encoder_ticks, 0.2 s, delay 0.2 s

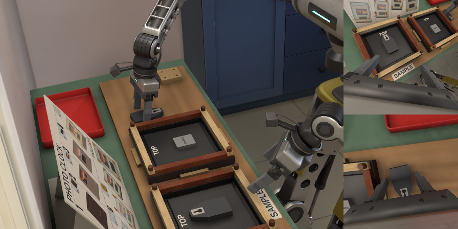R joints 96 48 -121 89 -93 56 41, 512 -286 45, 18 0 -98, 3 -100 1, 70. L joints 10 73 -18 134 -109 56 3, 388 213 142, 45 -46 -77, -71 -71 0, 110. Torso joints 432. Base. Camera 872 1083 955, -26 -79 -55, -93 36 -8
3143,2594,666,3063,995,2682,2515,70,2162,2883,1840,3573,810,2683,2077,110,432,0,0,2048

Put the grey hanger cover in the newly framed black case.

3126,2588,664,3053,987,2666,2518,70,2162,2883,1839,3573,809,2683,2077,110,432,0,0,2048
